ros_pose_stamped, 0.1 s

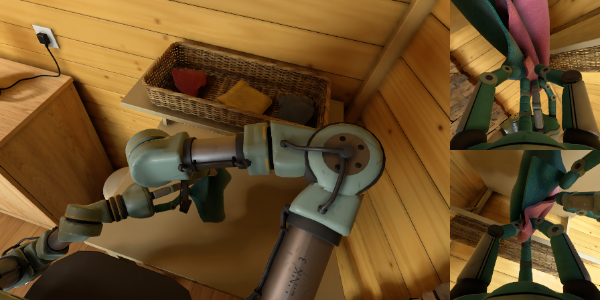R 473 -55 334, 59 -17 -79, 27 96 -1, 4, tips 0 -6 147, 10 6 147, -10 8 147. L 434 -10 272, 71 -69 -10, 70 72 0, 21, tips 0 27 147, 15 -9 147, -10 -6 147. Base. Camera 118 -174 874, 60 13 -79, 29 -95 7
right_pose: {position: {x: 0.4726, y: -0.0553, z: 0.3337}, orientation: {x: 0.129, y: 0.937, z: -0.049, w: 0.320}}
right_gripper: {position: 0.0044}
right_thumb: {thumb_x: 0.0000, thumb_y: -0.0064, thumb_z: 0.1467}
right_index: {index_x: 0.0096, index_y: 0.0061, index_z: 0.1474}
right_middle: {middle_x: -0.0096, middle_y: 0.0084, middle_z: 0.1465}
left_pose: {position: {x: 0.4345, y: -0.0104, z: 0.2715}, orientation: {x: 0.280, y: 0.688, z: -0.252, w: 0.620}}
left_gripper: {position: 0.0212}
left_thumb: {thumb_x: 0.0000, thumb_y: 0.0266, thumb_z: 0.1467}
left_index: {index_x: 0.0152, index_y: -0.0086, index_z: 0.1471}
left_middle: {middle_x: -0.0103, middle_y: -0.0060, middle_z: 0.1470}
base: {forward: 0.0000, left: 0.0000, turn_left: 0.000}

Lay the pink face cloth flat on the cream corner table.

right_pose: {position: {x: 0.4725, y: -0.0552, z: 0.3339}, orientation: {x: 0.129, y: 0.937, z: -0.049, w: 0.321}}
right_gripper: {position: 0.0486}
right_thumb: {thumb_x: 0.0000, thumb_y: 0.0278, thumb_z: 0.1196}
right_index: {index_x: -0.0323, index_y: -0.0184, index_z: 0.1040}
right_middle: {middle_x: 0.0280, middle_y: -0.0165, middle_z: 0.1072}
left_pose: {position: {x: 0.4345, y: -0.0103, z: 0.2715}, orientation: {x: 0.280, y: 0.688, z: -0.252, w: 0.620}}
left_gripper: {position: 0.0211}
left_thumb: {thumb_x: 0.0000, thumb_y: 0.0261, thumb_z: 0.1466}
left_index: {index_x: 0.0151, index_y: -0.0084, index_z: 0.1471}
left_middle: {middle_x: -0.0101, middle_y: -0.0057, middle_z: 0.1470}
base: {forward: 0.0002, left: 0.0000, turn_left: 0.000}
